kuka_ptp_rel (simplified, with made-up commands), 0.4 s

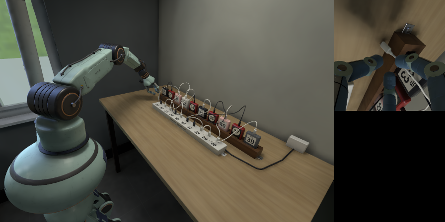R joints -39 64 49 -39 50 71, 646 398 77, 50 -15 -85, 84 -13 52, 20, tips 0 -18 147, 15 9 147, -15 9 147. Torso joints 314. Base. Camera -3 -620 556, 53 70 -48, 81 -59 3

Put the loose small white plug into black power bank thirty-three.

PTP_REL {A1 -1.07, A2 3.52, A3 -4.89, A4 -3.04, A5 3.68, A6 4.62}
GRIP(20.0)
